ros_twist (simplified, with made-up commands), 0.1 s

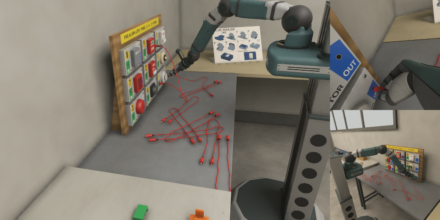R 741 -287 885, 73 31 -61, 12 -93 -34, 3, tips 15 34 124, 16 58 125, 7 45 64. Base. Camera 155 1236 1442, 34 -83 -45, -93 -36 -4

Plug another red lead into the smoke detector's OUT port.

twist: {linear: {x: 0.005, y: -0.001, z: -0.002}, angular: {x: 0.31, y: 0.02, z: -0.30}}
gripper: {position: 0.000}
thumb: {thumb_x: 0.001, thumb_y: 0.011, thumb_z: -0.006}
index: {index_x: 0.005, index_y: -0.016, index_z: -0.006}
middle: {middle_x: 0.000, middle_y: 0.000, middle_z: 0.000}
cmd_vel: {linear: {x: 0.000, y: 0.000}, angular: {z: 0.00}}
